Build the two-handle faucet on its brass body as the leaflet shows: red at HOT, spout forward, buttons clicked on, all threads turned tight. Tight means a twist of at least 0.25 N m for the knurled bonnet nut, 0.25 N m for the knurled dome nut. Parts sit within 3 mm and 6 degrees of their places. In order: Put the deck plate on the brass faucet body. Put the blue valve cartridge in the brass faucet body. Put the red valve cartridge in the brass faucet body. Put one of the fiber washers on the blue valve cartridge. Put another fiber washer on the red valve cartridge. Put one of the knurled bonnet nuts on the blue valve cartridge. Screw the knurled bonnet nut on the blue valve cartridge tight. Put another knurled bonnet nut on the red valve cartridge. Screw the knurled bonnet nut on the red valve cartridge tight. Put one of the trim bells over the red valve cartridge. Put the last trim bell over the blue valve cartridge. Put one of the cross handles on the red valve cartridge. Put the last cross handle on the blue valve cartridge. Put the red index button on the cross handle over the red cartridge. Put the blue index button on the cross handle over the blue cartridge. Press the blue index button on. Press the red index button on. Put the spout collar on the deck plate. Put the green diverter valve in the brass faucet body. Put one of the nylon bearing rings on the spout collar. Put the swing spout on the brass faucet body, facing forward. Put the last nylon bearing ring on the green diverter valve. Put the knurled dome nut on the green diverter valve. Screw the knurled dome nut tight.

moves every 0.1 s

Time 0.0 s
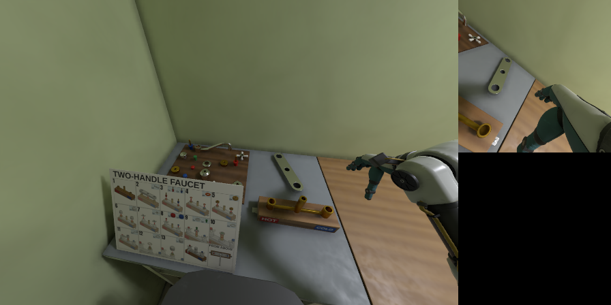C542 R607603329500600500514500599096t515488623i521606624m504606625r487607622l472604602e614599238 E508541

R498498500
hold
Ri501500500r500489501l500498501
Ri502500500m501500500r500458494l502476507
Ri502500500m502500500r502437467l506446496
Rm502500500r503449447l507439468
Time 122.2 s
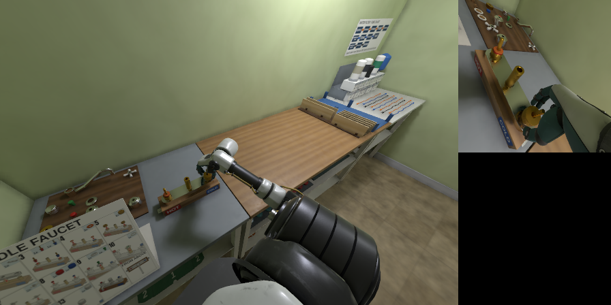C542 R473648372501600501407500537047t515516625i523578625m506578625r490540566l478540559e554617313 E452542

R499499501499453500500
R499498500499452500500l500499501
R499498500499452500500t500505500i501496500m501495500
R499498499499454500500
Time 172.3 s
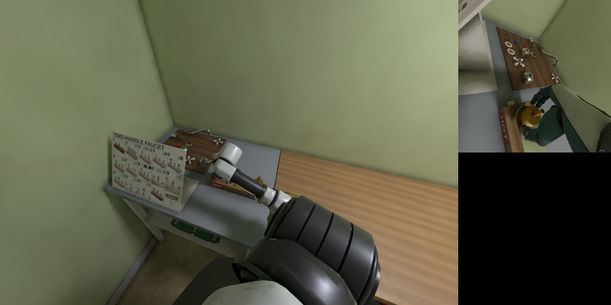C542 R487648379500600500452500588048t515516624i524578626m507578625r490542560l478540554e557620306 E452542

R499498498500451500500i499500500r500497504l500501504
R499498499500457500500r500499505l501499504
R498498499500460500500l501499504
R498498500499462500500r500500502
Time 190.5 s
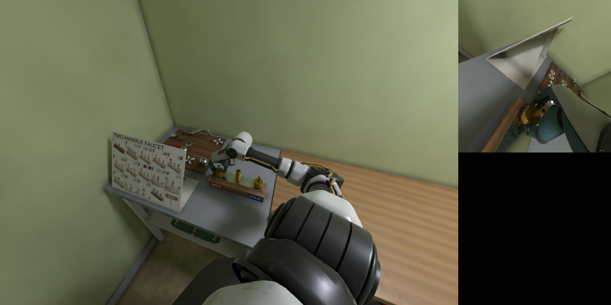C542 R487648379500600500406500534033t515523624i524571625m506571625r490540562l479540556e570598320 E452542

R499498499501539500500t502518496i499488498m500489497
R499498499500541500500t502516496i499490498m500491497r500500497l500500498
R499498499500543500500t502513497i499492498m500493498r500501497l500500498
R499498500501546500500t503510498i498494498m500494498l500500498
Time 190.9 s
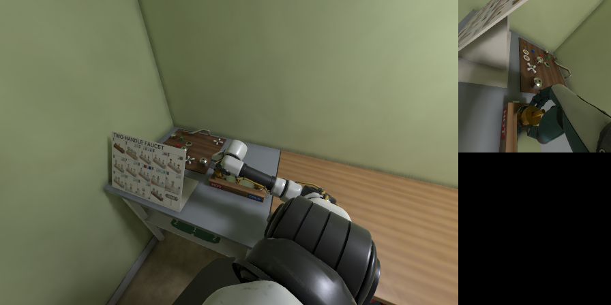C542 R487648379500600500443500582033t512523624i525571625m506571625r490540559l479540553e566611311 E452542

R500498500501546500500t504509499i498495499r500501498l500501498
R499498499500543500500t506509499m500495499r500501498
R498498499500536499500t504505499i499497499m500497499r500500499
R498498499500525499500t502500500i500499500m500501500r500500501l500499501
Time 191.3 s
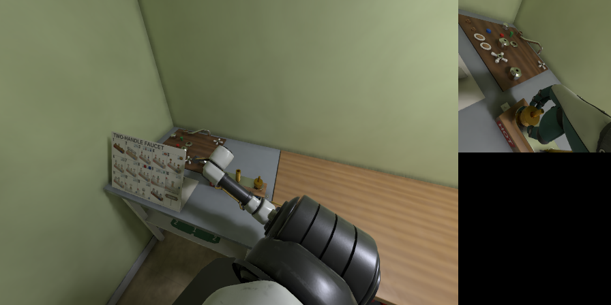C542 R487648379499600501498499600034t509522624i524571625m506570625r490541557l478541552e543628301 E452542

Rt502498500i500501500m500503500
R499499499500497499500t501497500i500503500m500504500r500500501
R500499499500483499500t502494500i500506500m500507500r500500502l500500502
R500499499500470500500t503495500r500498503l500500503
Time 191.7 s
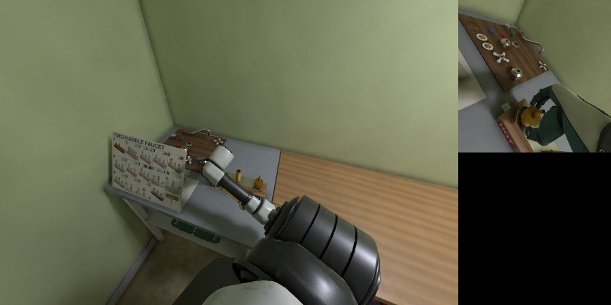C542 R488648379500600501486499599044t512517624i524576625m506576625r490541559l478540554e543628301 E452542

R500499499500460500500t503497500m500503500r500498503l500500503
R500499499500454500500r500498503l500500503
R499498499499453500500t502500500r500500502l500500503
R498498498499456500500i499500500r500500502
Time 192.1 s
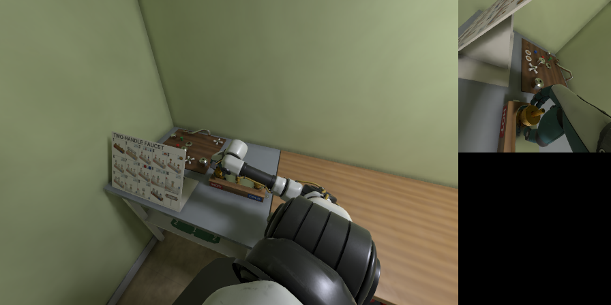C542 R487648379501600500428501569047t514515624i524578625m506578625r491539563l478540558e566611312 E452542

R498498499500463501500t501511500i499489500m500489500r500501504l501499503
R498498499500473501500t500512500i500488500m500488500
R499498500500487501500t500511501i500489500m500489500
R499498499500503500500t500503500i500497499m500498499
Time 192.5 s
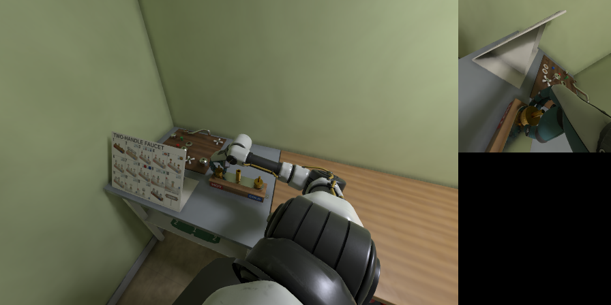C542 R487648379500600501410500544034t516521625i525570626m506570627r491540566l479539560e571600318 E452542

R500498498500514500500t501519495i498491497m500493496r499501498l500501498
R500499499500518500500t503533488i497484495m499486493r500500497l501500497
R500498499500518500500t505536486i497481494m499482492l501500497
R499498500500519500500t507537485i497478493m499479492r500500497l501500497
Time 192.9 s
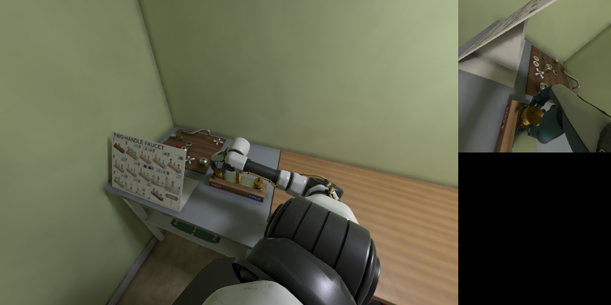C542 R487649379500600500424500565032t511524624i524570625m506571625r491540563l479539557e570605315 E452542

R499498501500519500500r500500497
R500498500500518500500t511537486r500500497l500500497
R500498500501514500500i496480494r500500497l500500498
R501498500501508499500t514536487i496482495m499480493l500500498
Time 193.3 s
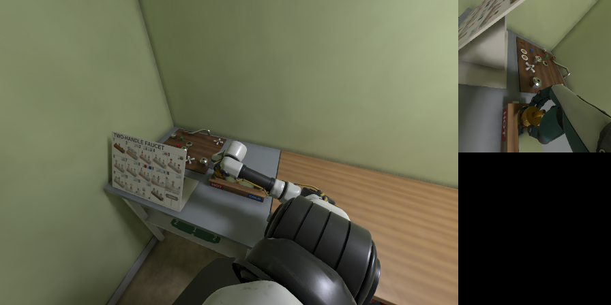C542 R487649379499600500441499581031t508523624i525568625m507570625r491540560l479539554e565613310 E452542

R501498500500503499500t514534488i496483495m499482493r500501497l500501498
Rt515531489i497484495m499482493
Rt515529491i497485496m498483494l500501498
R500498500500504500500t515528491m498484494r499501499
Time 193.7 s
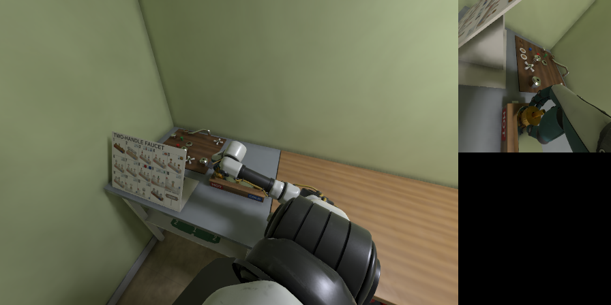C542 R487648379500600500442500581032t510523624i525569626m507570626r491540557l479540552e565613310 E452542

R500498500500509500500t514527492i496486496l500501499
R500498499500513500500t514527492m499486495r499501499
R499498499500515499500t514528491i496485496r500502499
R499498499500512499500t514529491m500485495
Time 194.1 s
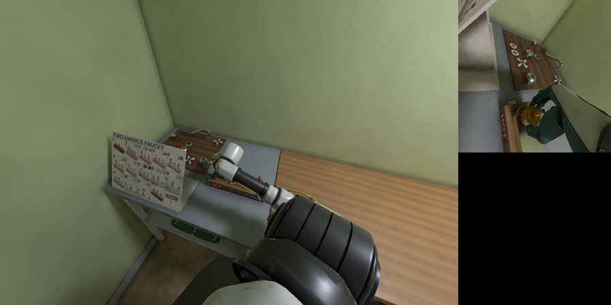C542 R487648379500600500455500589032t511523624i524570626m506570625r490542556l478541551e559618307 E452542

R499498499500507500500t514530489i497483495l500501500
Rt515531490
hold
Rt516531490
R498498498500504500500
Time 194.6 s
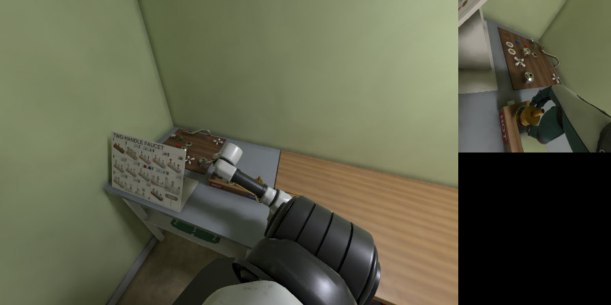C542 R487648379500600500459500591032t511523624i525570626m506569625r490543556l478542551e557620306 E452542

R498498498500509500500
R498498498500513500500t517530490
R498498498500515500500
R498498498500513500500
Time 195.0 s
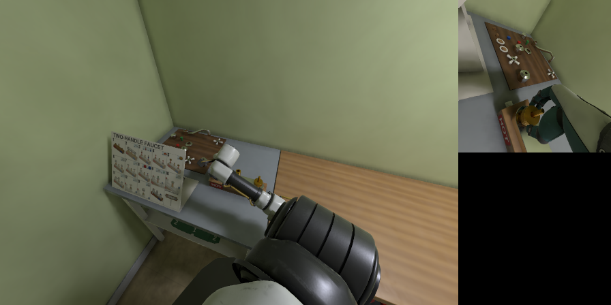C542 R487648379500600500474500596031t510523624i525570626m506569625r490543556l478542551e551624303 E452542

R498498499500507500500
hold
hold
R498498499500507500500
